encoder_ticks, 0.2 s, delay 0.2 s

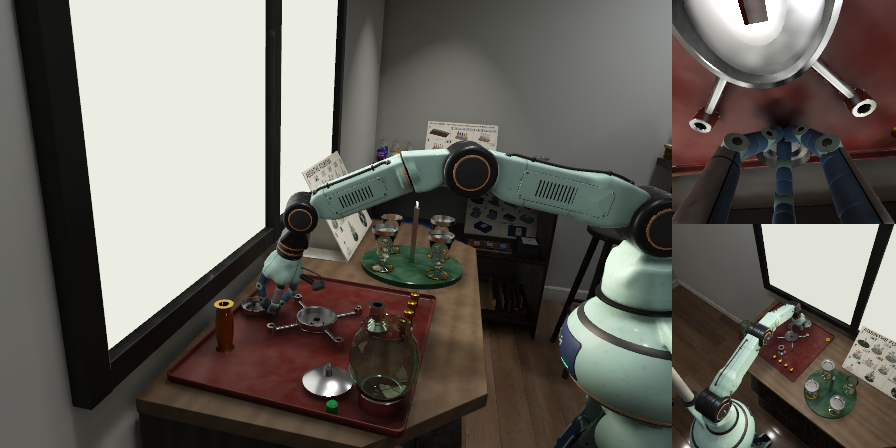R joints -10 67 44 -9 48 -35, 748 110 27, 29 -5 -96, 62 77 15, 3, tips 0 -9 147, 7 4 147, -10 6 147. Torso joints 315. Base. Camera 352 1049 562, 25 -92 -31, -96 -27 4
1933,2815,2544,1951,2599,1647,3,0,-9,147,7,4,147,-10,6,147,315,0,0,2048

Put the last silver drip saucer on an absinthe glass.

1935,2795,2559,1950,2605,1651,0,0,2,141,-6,-3,139,5,-4,139,315,0,0,2048
